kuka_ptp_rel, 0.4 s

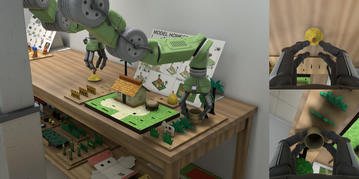R joints 8 -10 46 51 33 -105 -95, 483 -254 36, 0 -1 -100, -50 86 -1, 36, tips 19 -25 147, 18 27 146, -18 27 146, -18 -26 146. L joints 25 13 27 50 144 110 -60, 518 399 65, 0 0 -100, 100 1 0, 23, tips 19 20 147, 18 -19 147, -18 -20 147, -18 20 146. Torso joints 844. Base. Camera -409 -874 535, 64 68 -35, 73 -69 0

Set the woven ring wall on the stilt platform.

R: PTP_REL {A1 -3.90, A2 -3.65, A3 3.63, A4 2.61, A5 1.70, A6 -3.62, A7 1.48}
R: GRIP(21.1)
L: PTP_REL {A1 0.04, A2 0.11, A3 -0.07, A4 -0.12, A5 0.06, A6 -0.08, A7 0.01}
L: GRIP(23.1)
